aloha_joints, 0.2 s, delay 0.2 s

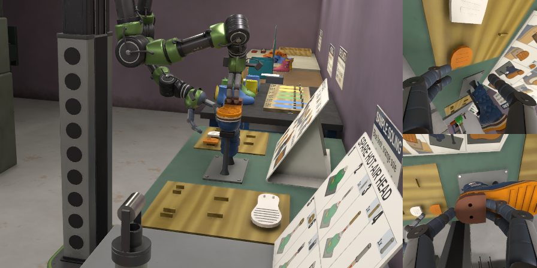R joints 1 4 107 41 -107 103, 476 -160 993, -1 -3 -100, 0 -100 3, 50, tips 0 -33 144, 12 34 146, -12 34 146. L joints -49 -28 92 -106 -37 -39, 360 31 844, 56 -39 -73, 82 12 56, 66, tips 0 42 146, 12 -41 147, -12 -41 147. Torso joints 760. Base. Camera 655 -1739 1305, -17 95 -27, 98 19 5
[-0.861, -0.485, 1.599, -1.846, -0.653, -0.675, 0.53, 0.000, 0.042, 0.146, 0.012, -0.041, 0.147, -0.012, -0.041, 0.147, 0.010, 0.073, 1.863, 0.708, -1.867, 1.803, 0.39, 0.000, -0.033, 0.144, 0.012, 0.034, 0.146, -0.012, 0.034, 0.146, 0.760, 0.000, 0.000, 0.000]

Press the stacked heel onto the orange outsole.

[-0.857, -0.484, 1.602, -1.842, -0.647, -0.682, 0.53, 0.000, 0.042, 0.146, 0.012, -0.042, 0.147, -0.012, -0.041, 0.147, 0.012, 0.065, 1.824, 0.700, -1.838, 1.773, 0.27, 0.000, -0.007, 0.136, 0.012, 0.013, 0.141, -0.012, 0.013, 0.141, 0.759, 0.000, 0.000, 0.000]
